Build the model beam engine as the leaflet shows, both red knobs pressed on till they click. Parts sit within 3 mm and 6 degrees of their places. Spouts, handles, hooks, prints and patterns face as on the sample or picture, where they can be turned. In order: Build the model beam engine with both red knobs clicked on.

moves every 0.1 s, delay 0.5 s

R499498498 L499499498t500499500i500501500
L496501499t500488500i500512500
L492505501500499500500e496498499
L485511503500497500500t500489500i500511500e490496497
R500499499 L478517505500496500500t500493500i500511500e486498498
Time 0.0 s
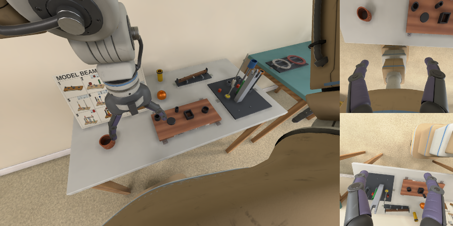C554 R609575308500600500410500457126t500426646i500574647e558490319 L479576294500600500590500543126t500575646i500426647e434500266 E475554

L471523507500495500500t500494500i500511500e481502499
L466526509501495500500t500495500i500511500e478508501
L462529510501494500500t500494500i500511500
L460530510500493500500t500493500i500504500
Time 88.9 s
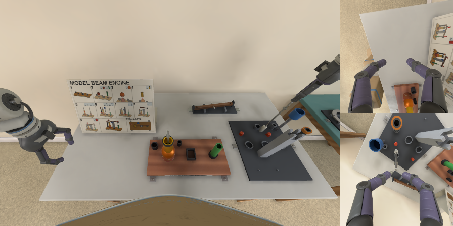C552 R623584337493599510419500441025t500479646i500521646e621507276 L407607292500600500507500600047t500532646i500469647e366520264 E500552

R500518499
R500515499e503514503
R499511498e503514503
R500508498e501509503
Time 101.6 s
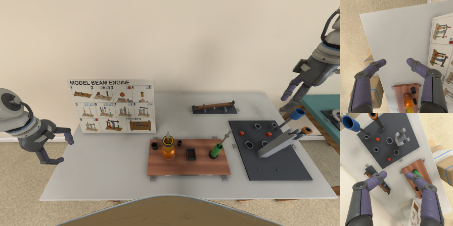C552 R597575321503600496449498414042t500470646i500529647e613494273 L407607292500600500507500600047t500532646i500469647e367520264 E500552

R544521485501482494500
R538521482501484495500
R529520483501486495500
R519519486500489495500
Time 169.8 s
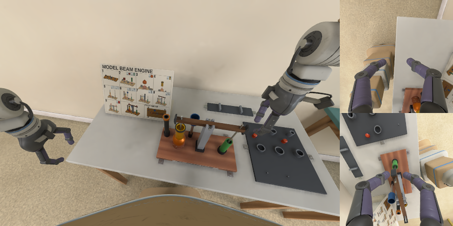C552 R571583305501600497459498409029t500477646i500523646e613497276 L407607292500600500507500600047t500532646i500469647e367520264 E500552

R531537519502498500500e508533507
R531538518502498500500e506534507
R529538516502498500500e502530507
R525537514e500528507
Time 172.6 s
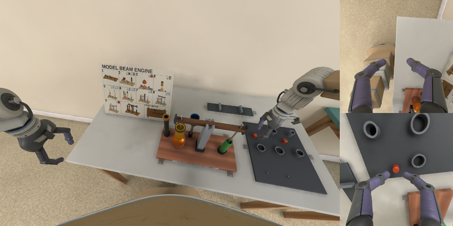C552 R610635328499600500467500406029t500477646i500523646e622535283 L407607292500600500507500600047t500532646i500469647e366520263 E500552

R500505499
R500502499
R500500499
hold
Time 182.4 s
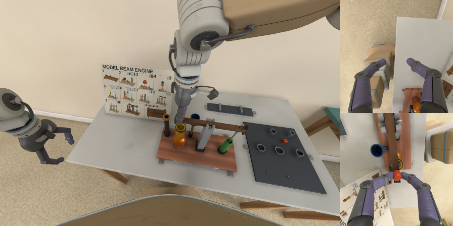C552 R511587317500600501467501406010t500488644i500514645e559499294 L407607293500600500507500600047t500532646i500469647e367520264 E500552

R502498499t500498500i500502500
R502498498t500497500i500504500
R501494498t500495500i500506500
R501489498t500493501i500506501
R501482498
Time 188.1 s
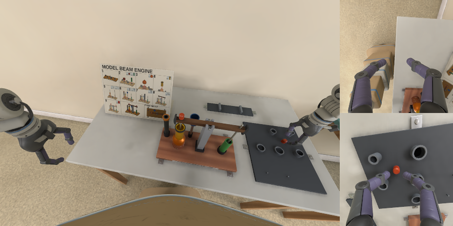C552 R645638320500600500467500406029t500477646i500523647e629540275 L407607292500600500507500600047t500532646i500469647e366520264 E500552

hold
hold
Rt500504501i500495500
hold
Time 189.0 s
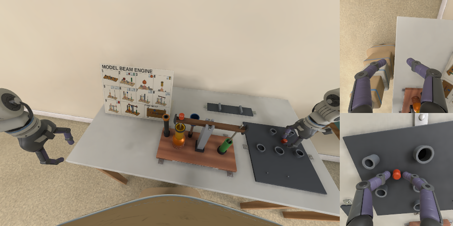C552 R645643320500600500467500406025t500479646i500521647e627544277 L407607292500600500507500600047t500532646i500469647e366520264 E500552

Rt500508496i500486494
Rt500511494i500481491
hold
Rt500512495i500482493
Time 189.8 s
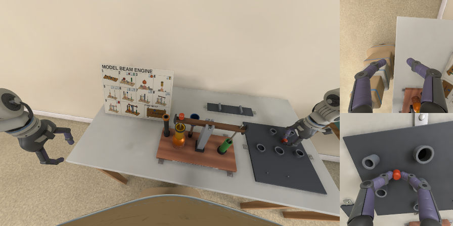C552 R645643320500600500467500406012t500486646i500515646e627544277 L407607292500600500507500600047t500532646i500469647e366520264 E500552

R498481498
R495475498
R488471497
R481467496
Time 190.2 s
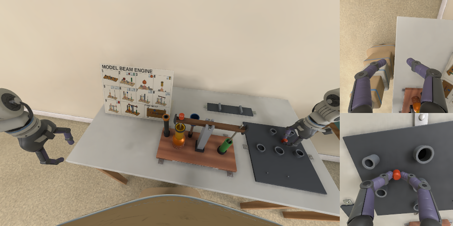C552 R645643320500600500467500406012t500486646i500514646e627544277 L407607292500600500507500600047t500532646i500469647e366520264 E500552

R473464495
R466462493
R461461493
R459462493e498479499
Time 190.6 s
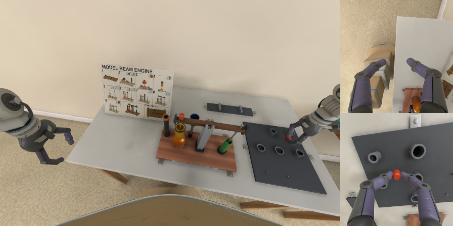C552 R643635320500600500467500406012t500486646i500514646e629539274 L407607292500600500507500600047t500532646i500469647e366520264 E500552

R458462493e495474502
R459461493e492470504
R458461493e489470507
R457460493e485467508
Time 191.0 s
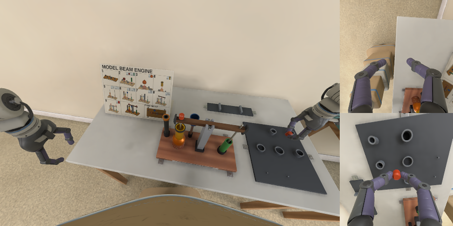C552 R631620318500600501467501406012t500486646i500514646e633532268 L407607292500600500507500600047t500532646i500469647e366520264 E500552

R458462493e481465508
R458463493e479466508
R455463493e476465508
R454466493e475469508
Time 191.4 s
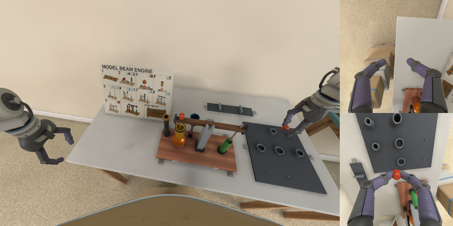C552 R613603316501600501467501406012t500486646i500514646e632521267 L407607292500600500507500600047t500532646i500469647e366520264 E500552

R452470492e473473509
R449475491e469473509
R451484490e469478510
R456493491e474487513
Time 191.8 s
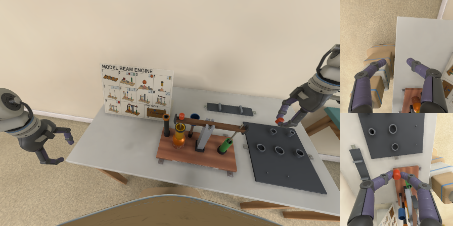C552 R595587313501600501467501406012t500486646i500514646e626507269 L407607292500600500507500600047t500532646i500469647e367520264 E500552

R465503493
R476512494
R487514496
R495511497
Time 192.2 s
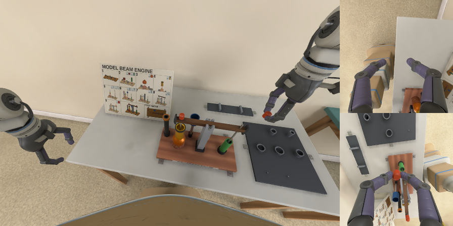C552 R575576310501600501467501406012t500486646i500514646e614494272 L407607292500600500507500600047t500532646i500469647e367520264 E500552

R500505498
Re502506503
R501499499
hold
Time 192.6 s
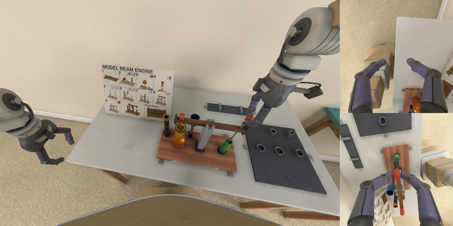C552 R562579307501600500467500406012t500486646i500514646e606491278 L407607292500600500507500600047t500532646i500469647e367520264 E500552

hold
hold
R501500499
R502500499
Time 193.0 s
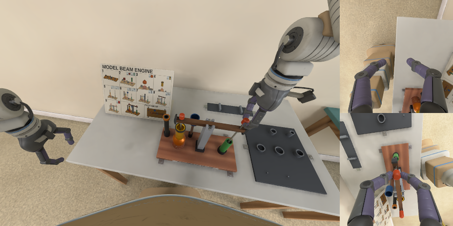C552 R561581307500600500467500406012t500486646i500514646e606493280 L407607292500600500507500600047t500532646i500469647e367520264 E500552

hold
hold
hold
hold
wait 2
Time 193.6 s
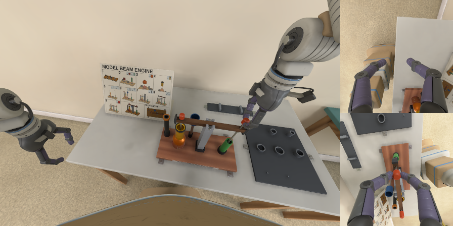C552 R561581307500600500467500406012t500486646i500514646e606494280 L407607292500600500507500600047t500532646i500469647e367520264 E500552

R501500499
R501501499
R501502499499500500500
R501502499
R501502499
R501503499
R501503498
R500503498
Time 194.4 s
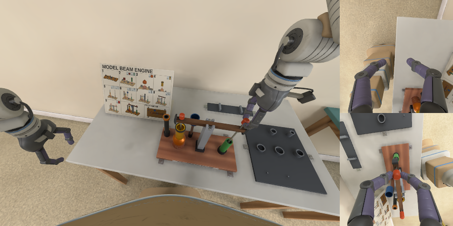C552 R561581307500600500467500406012t500486646i500514646e606494280 L407607292500600500507500600047t500532646i500469647e367520264 E500552

R500503499
R501503499
R501503499
R501502499
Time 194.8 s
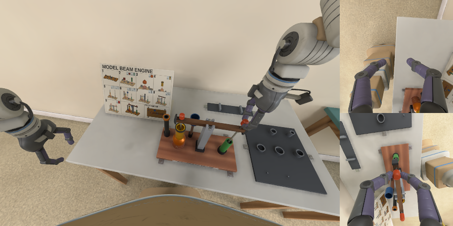C552 R561583307500600499467499406012t500486646i500514646e606495281 L407607292500600500507500600047t500532646i500469647e367520264 E500552

hold
hold
hold
R501500499t500519491i500472485
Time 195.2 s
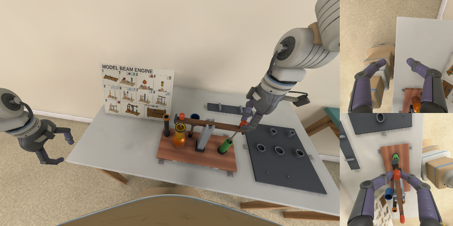C552 R561585307500600499467499406012t500486646i500514646e606496281 L407607292500600500507500600047t500532646i500469647e367520264 E500552

R501502499t500528484i500460473
R501503498t500529484i500459473
R501504498
R501504499
R501504499
R501506498
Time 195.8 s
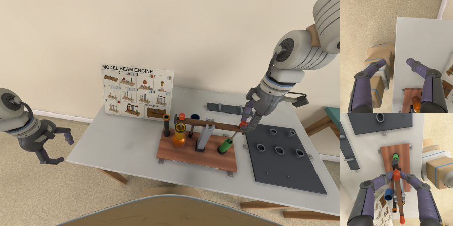C552 R561585307500600499467499406012t500486646i500514646e606496282 L407607292500600500507500600047t500532646i500469647e367520264 E500552

R501507498
R501508499
R502509499
R502508498
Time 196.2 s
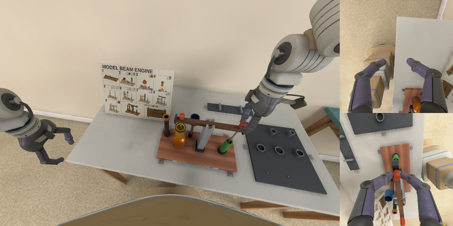C552 R562587307500600499467499406010t500487645i500514646e606497283 L407607292500600500507500600047t500532646i500469647e367520264 E500552

hold
hold
R502502498t500522489i500468483
R502498498t500508497i500488496
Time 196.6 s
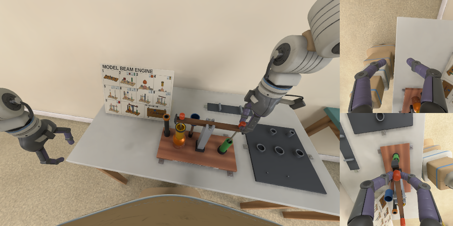C552 R561587308500600499467499406010t500487645i500514645e606498283 L407607293500600500507500600047t500532646i500469647e367520264 E500552

R501498498t500499500i500501500
R500497498t500497500i500502500
R500494498t500495500i500504500
R501490498t500482500i500516500
R501485499t500476500i500523500
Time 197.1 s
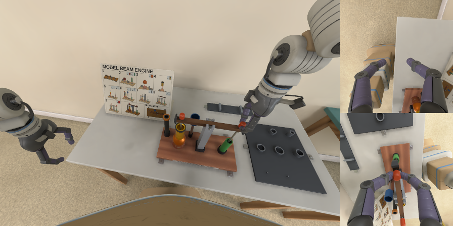C552 R562587308500600499467499406010t500487645i500514645e606498283 L407607293500600500507500600047t500532646i500469647e367520264 E500552

R502480499t500483500i500518500
R507475499i500509500e502487487
R513473499
R520473499
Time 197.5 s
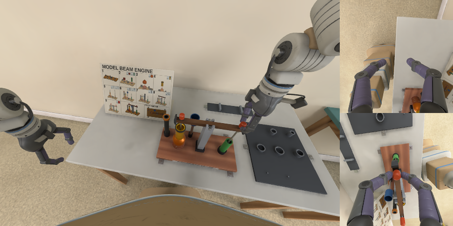C552 R561586307500600499467499406017t500483645i500517646e606497282 L407607292500600500507500600047t500532646i500469647e367520264 E500552

R525476499e510490481
R524480499e506488481
R520484499500500500500e504491485
R514489499
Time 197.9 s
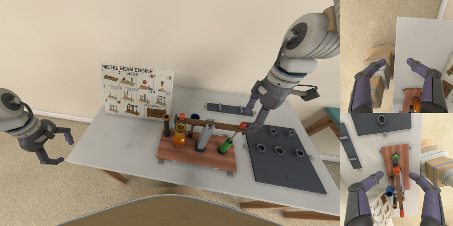C552 R563578307500600499467499406059t500462646i500537646e607493278 L407607292500600500507500600047t500532646i500469647e367520263 E500552

R510493499
R506496499
hold
hold
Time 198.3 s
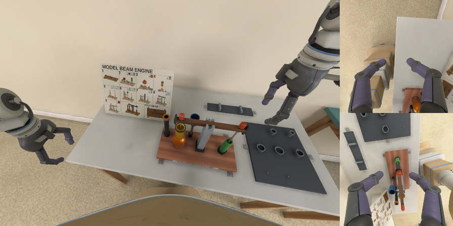C552 R572568307499600499467499406059t500462646i500538646e611488269 L407607292500600500507500600047t500532646i500469647e367520264 E500552

hold
hold
hold
hold
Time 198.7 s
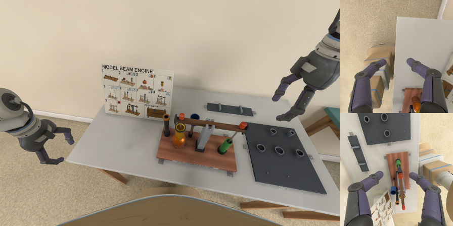C552 R577565307499600499467499406059t500462646i500537646e612487266 L407607292500600500507500600047t500532646i500469647e367520264 E500552

hold
hold
hold
hold
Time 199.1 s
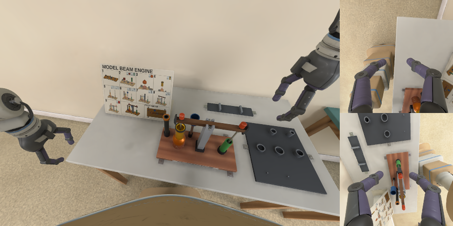C552 R577565307500600499467499406059t500462646i500538646e612487266 L407607292500600500507500600047t500532646i500469647e367520264 E500552

hold
hold
hold
hold
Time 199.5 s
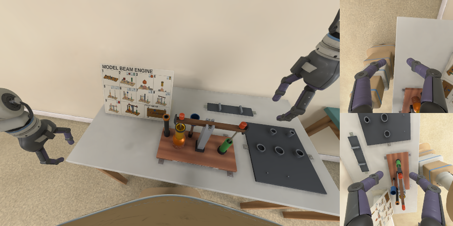C552 R577565307500600499467499406059t500462646i500537646e612487266 L407607292500600500507500600047t500532646i500469647e367520264 E500552

done
